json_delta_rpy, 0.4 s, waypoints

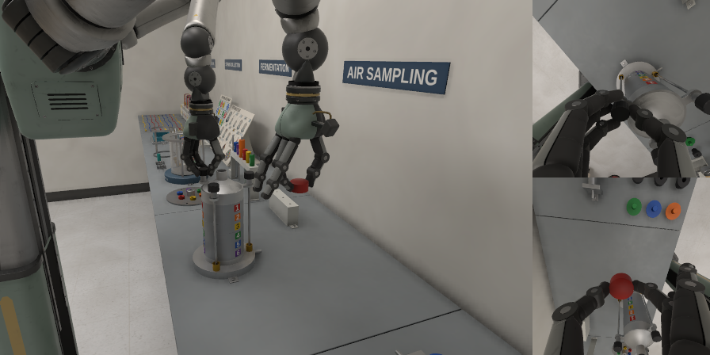R 433 -264 313, 1 0 -100, -98 -17 -1, 28, tips 0 -24 144, 23 87 142, 0 22 146, -23 77 145. L 313 62 250, 0 0 -100, 77 -64 0, 20, tips 0 19 144, 23 -6 143, 0 -19 147, -23 -7 143. Base. Camera 152 -817 527, 34 88 -32, 93 -36 2

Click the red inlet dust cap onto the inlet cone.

{"right": {"position": {"x": -1.0, "y": -0.8, "z": 0.0}, "rotation": {"roll": -0.4, "pitch": 0.1, "yaw": 0.4}, "grip": 0.11, "thumb": {"thumb_x": 0.0, "thumb_y": 26.5, "thumb_z": -11.5}, "index": {"index_x": 0.0, "index_y": 3.3, "index_z": -2.1}, "middle": {"middle_x": 0.0, "middle_y": -38.9, "middle_z": -21.0}, "ring": {"ring_x": 0.0, "ring_y": 1.0, "ring_z": 0.0}}, "left": {"position": {"x": -4.1, "y": -2.9, "z": 0.4}, "rotation": {"roll": -0.6, "pitch": 0.1, "yaw": -53.3}, "grip": 0.05, "thumb": {"thumb_x": 0.0, "thumb_y": -13.0, "thumb_z": -4.7}, "index": {"index_x": 0.0, "index_y": -2.9, "index_z": 0.5}, "middle": {"middle_x": 0.0, "middle_y": 15.0, "middle_z": -5.0}, "ring": {"ring_x": 0.0, "ring_y": -2.9, "ring_z": 0.5}}, "base": {"forward": -0.1, "left": -0.1, "turn_left": 0.0}}
